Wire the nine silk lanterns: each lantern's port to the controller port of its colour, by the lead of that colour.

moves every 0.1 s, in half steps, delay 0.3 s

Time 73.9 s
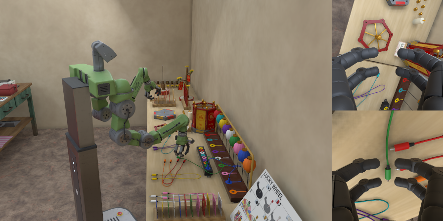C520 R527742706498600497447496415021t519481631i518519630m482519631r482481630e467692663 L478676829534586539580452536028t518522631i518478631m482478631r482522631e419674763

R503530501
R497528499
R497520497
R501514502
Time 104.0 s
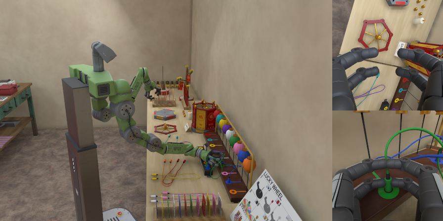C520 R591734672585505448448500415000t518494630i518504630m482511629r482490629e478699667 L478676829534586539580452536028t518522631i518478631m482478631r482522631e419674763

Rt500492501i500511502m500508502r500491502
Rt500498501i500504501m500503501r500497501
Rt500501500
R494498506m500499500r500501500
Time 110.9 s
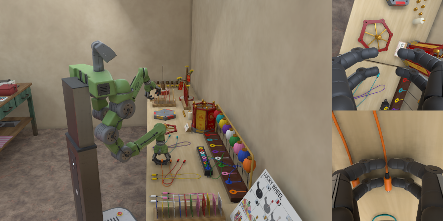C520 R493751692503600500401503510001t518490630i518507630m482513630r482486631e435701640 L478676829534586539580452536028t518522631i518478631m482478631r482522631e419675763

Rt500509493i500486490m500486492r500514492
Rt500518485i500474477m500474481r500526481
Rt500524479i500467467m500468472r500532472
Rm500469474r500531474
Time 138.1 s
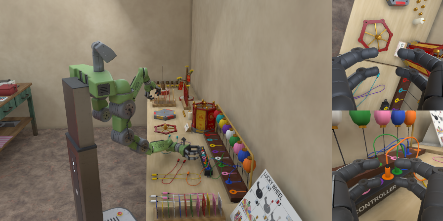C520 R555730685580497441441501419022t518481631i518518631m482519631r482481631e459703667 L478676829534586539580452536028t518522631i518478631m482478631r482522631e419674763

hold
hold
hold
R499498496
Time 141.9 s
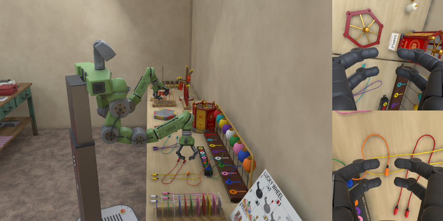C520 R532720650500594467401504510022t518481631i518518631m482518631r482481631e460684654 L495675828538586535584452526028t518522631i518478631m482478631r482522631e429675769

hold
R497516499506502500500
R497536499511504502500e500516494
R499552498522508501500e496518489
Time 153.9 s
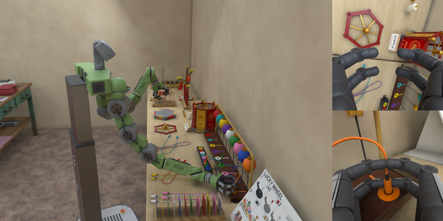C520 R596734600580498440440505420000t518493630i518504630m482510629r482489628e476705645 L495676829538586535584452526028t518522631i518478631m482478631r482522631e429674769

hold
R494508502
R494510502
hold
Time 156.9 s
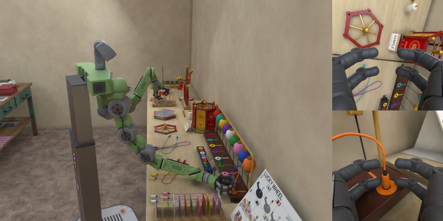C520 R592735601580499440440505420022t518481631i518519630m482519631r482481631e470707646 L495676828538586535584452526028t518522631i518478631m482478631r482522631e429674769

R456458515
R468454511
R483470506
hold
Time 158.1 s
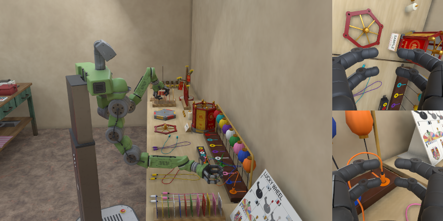C520 R577721609581502441441506419021t518481631i518519630m482519631r482481631e450709648 L495676828538586535584452526028t518522631i518478631m482478631r482522631e429674769

R501478631525486523500
R492482632521484524500
R483486630519482525500
R476488629519482523500
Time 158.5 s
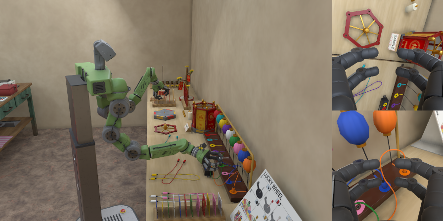C520 R579714631583523448445514418021t518481631i518519630m482519631r482481631e451703651 L495676829538586535584452526028t518522631i518478631m482478631r482522631e429674769

R468492627517482524500
R463494625515482525500
R455494621512482523500
R449496621510482524500
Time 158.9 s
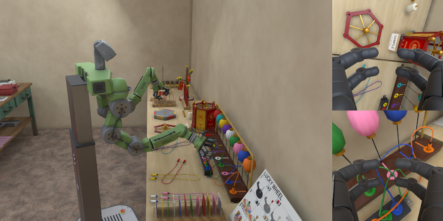C520 R575711660582544463452517414021t518481631i518519630m482519631r482481631e453698655 L495676829538586535584452526028t518522631i518478631m482478631r482522631e429674769

R440498616509482526500
R435498611507482527500
R429500607505482528500
R424500604505482528500
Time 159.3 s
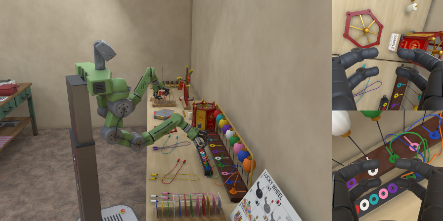C520 R565711687577561479461517409021t518481631i518519630m482519631r482481631e454693661 L495676829538586535584452526028t518522631i518478631m482478631r482522631e429674769

R417502598505482528500
R409506593502482529500
R402508584500482532500
R398508577500482532500
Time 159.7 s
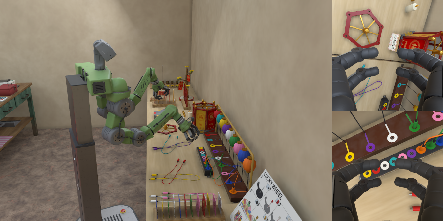C520 R549711711565576491471514405021t518481631i518519630m482519631r482481631e455689667 L495676829538586535584452526028t518522631i518478631m482478631r482522631e429674769

R392514569499482534500
R388520562496484537500
R387526552494486538500
R387536541493488541500
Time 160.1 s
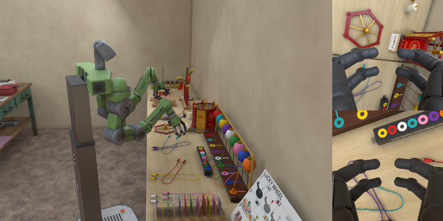C520 R528713731548588499482509402021t518481631i518519630m482519631r482481631e454684673 L495676829538586535584452526028t518522631i518478631m482478631r482522631e429674769

R390550531493484542500
R400566524493478541500
R430576518495482529500
R462580513497490516500
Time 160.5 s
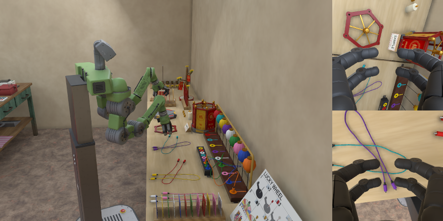C520 R502719742522598500493501400021t518481631i518519630m482519631r482481631e452680678 L495676829538586535584452526028t518522631i518478631m482478631r482522631e429674769

R487566506
R498548501
R499524498
hold
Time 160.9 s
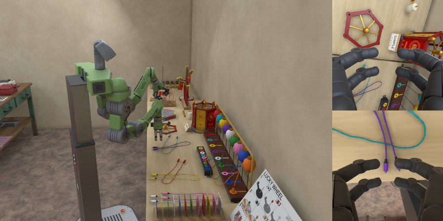C520 R486734747501600496506496400021t518481631i518519630m482519631r482481631e451683681 L495676829538586535584452526028t518522631i518478631m482478631r482522631e429674769

hold
R501500497
hold
R501502497494504500500
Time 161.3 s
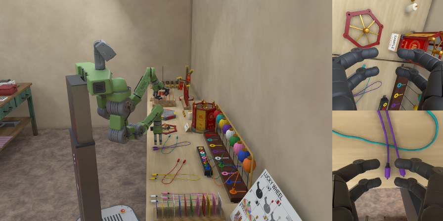C520 R485741748500600496506496400021t518481631i518519630m482519631r482481631e451686681 L495676829538586535584452526028t518522631i518478631m482478631r482522631e429674769

R499506498487506500500
R499516498483508500500
R499524498483508500500
R499530498
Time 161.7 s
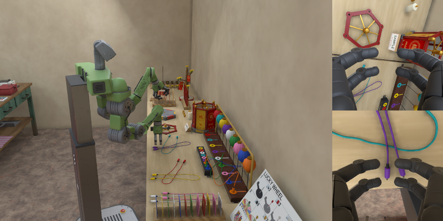C520 R486741748501600495505495400021t518481631i518519630m482519631r482481631e451686682 L495676829538586535584452526028t518522631i518478631m482478631r482522631e429674769

R499530496
R499526496
R499516498
R499508498
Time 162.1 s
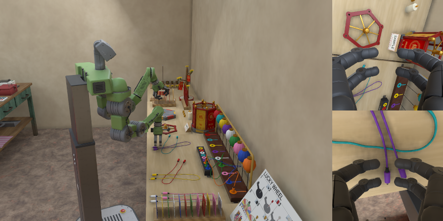C520 R486746748500599484500484401021t518481631i518519630m482519631r482481631e453685687 L495676829538586535584452526028t518522631i518478631m482478631r482522631e429674769

hold
hold
hold
Rm500500501
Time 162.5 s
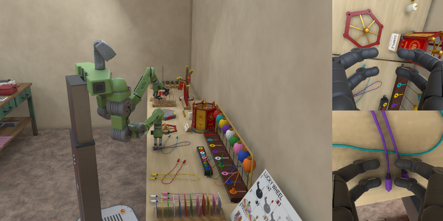C520 R485750747500599484500484401021t518481631i518519630m482518630r482481631e453687687 L495676829538586535584452526028t518522631i518478631m482478631r482522631e429674769

hold
hold
Rt500502500i500498500m500498501r500503500
Rt500505500i500495500m500496500r500505500
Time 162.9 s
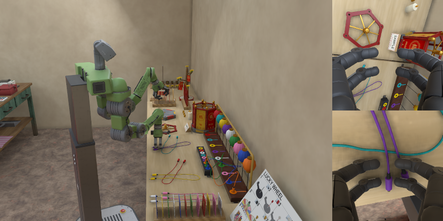C520 R485750747500599484500484401021t518481630i518519630m482518630r482481630e453687687 L495676829538586535584452526028t518522631i518478631m482478631r482522631e429674769

Rm500495500
Rt500504500i500495500m500495500r500505500
Rt500503500i500495500m500496500r500505500
Rt500503500i500495500m500496500r500505500
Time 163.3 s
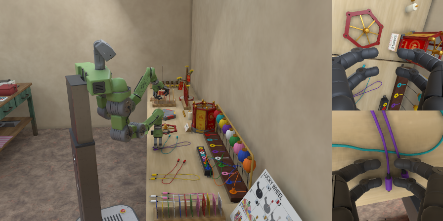C520 R486750747500599484500484401017t518483630i518517630m482516630r482483630e453687687 L495676829538586535584452526028t518522631i518478631m482478631r482522631e429674769

Rt500503500i500495500m500501500r500499500
Rt500504500i500495500m500501500r500499499
Rt500504500i500495500
Rt500504500
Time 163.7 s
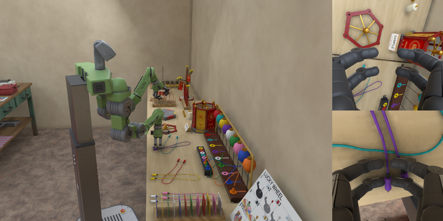C520 R485750747500599484500484401007t518488631i518511630m482512630r482488631e453687687 L495676829538586535584452526028t518522631i518478631m482478631r482522631e429674769

Rt500504500i500495500
Rt500505499
Rt500503499i500497499
Rt500510492i500485489m500486492r500514492
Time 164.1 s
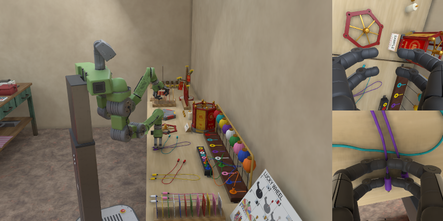C520 R486750747500599484500484401000t518492631i518506631m482513630r482487630e453687687 L495676829538586535584452526028t518522631i518478631m482478631r482522631e429674769

Rt500518484i500473476m500474481r500526481
Rt500524477i500466465m500468472r500532472
hold
Rm500468473r500532473
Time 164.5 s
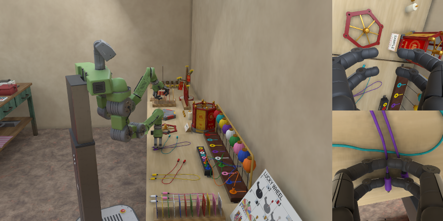C520 R486750747500599484500484401000t518493632i518506632m482512629r482488629e453687687 L495676829538586535584452526028t518522631i518478631m482478631r482522631e429674769

Rt501523479i500467467
hold
hold
Rm500468472r500532472
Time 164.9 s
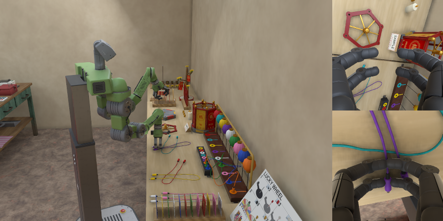C520 R486750747500599484500484401000t517494631i518505631m482512629r482488629e453687687 L495676829538586535584452526028t518522631i518478631m482478631r482522631e429674769

Rt501524478i500467466
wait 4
R499496496
R499488496
R499474498
R500460500
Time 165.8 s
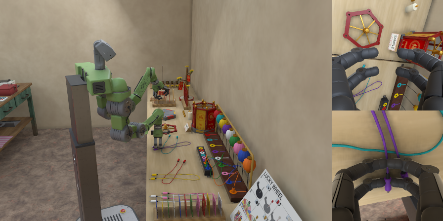C520 R486750747500599484500484401000t518494631i518505631m482512629r482488630e453687687 L495676829538586535584452526028t518522631i518478631m482478631r482522631e429674769

R499450498
R499446498
R499464498
R499486498
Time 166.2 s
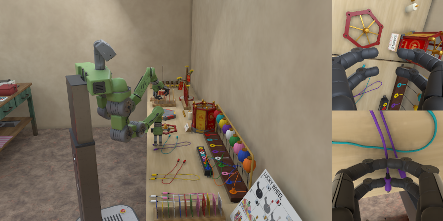C520 R486744747500599485500485401000t518494631i518505631m482512629r482488630e453685687 L495676829538586535584452526028t518522631i518478631m482478631r482522631e429674769

hold
hold
hold
hold
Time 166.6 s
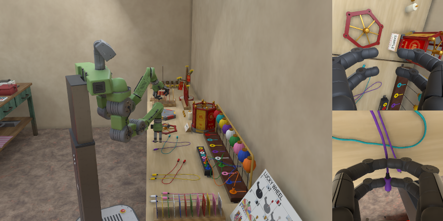C520 R486738747500599485500485401000t518494631i518505631m482512629r482488630e453681687 L495676829538586535584452526028t518522631i518478631m482478631r482522631e429674769

R499498496
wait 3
R500496500503500501500
R499494504506500500500
R498500513513500500500
R498512518517500500500
